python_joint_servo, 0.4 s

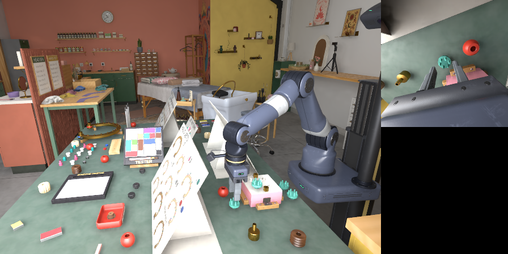R joints -31 48 59 0 73 27, 544 290 61, 0 0 -100, 7 -100 0, 42. Torso joints 411. Base. Camera 736 997 547, -6 -95 -31, -100 7 -3
arm.servo_j([-0.537, 0.839, 1.027, 0.002, 1.278, 0.465])
arm.gripper.move(0.042)
torso.move(0.411)
base.move(0.000, 0.000, 0.000)

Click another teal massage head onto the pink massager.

arm.servo_j([-0.538, 0.874, 1.061, 0.001, 1.210, 0.474])
arm.gripper.move(0.048)
